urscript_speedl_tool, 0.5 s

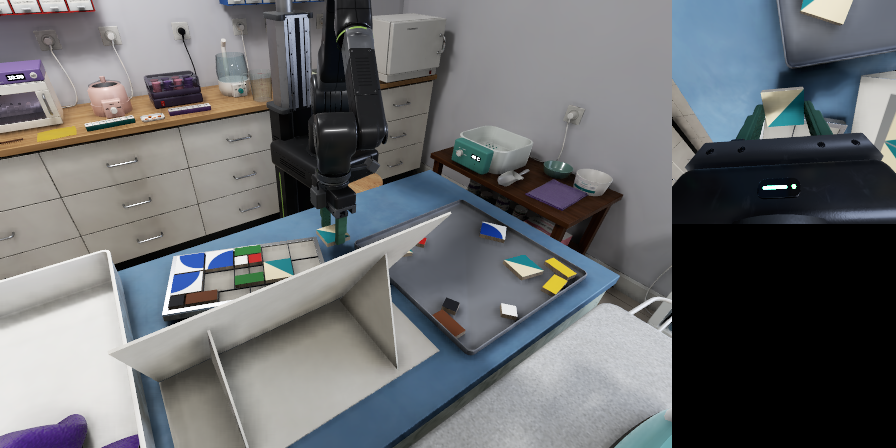R -3 480 642, 0 100 1, 47 1 -88, 56. Base. Camera 541, 0 58 81, 100 -1 0

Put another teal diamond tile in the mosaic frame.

speedl(in_tool([-0.123, -0.028, 0.025, 0.00, 0.01, 0.47]), a=5)
rq_move(147)
set_base([0.000, 0.000, 0.000])
